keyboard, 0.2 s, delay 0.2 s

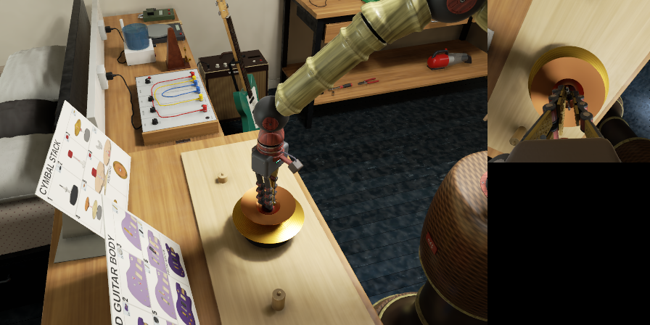R 53 785 752, 0 100 0, 65 0 76, 13. Base. Camera 921, -1 66 75, 100 2 0

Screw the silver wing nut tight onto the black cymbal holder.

> z31
